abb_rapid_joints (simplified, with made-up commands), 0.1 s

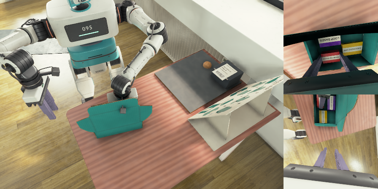R joints 108 39 -84 84 98 -105 -31, 520 -224 951, 9 0 -100, 97 -22 9, 34. L joints 99 13 -105 69 112 -89 48, 494 65 780, -20 1 -98, -8 -100 0, 73. Torso joints 206. Base. Camera 1029 -5 1608, -57 18 -80, 33 94 -3
T_ROB_R: MoveAbsJ [107.6,38.9,-83.8,83.8,98.2,-104.9,-30.8], v10, fine, tool0;
T_ROB_R: g_MoveTo 33.7;
T_ROB_L: MoveAbsJ [99.2,12.5,-105.2,68.5,112.1,-88.8,48.2], v10, fine, tool0;
T_ROB_L: g_MoveTo 72.9;
Set_torso [206.1];
Set_base [0.0,0.0,0.0];

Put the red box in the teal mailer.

T_ROB_L: MoveAbsJ [98.3,12.7,-105.4,69.0,111.1,-87.7,48.5], v80, fine, tool0;
T_ROB_L: g_MoveTo 70.7;
Set_base [-0.2,-0.1,0.0];
